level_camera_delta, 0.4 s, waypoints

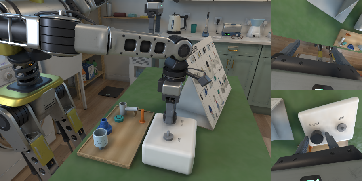R 112 328 518, 0 100 0, -31 0 -95, 56. L 84 133 887, 0 100 0, -31 0 -95, 110. Camera 1251, 0 43 90, 100 -1 0

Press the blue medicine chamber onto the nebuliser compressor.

R499489500500500500500 L500500500
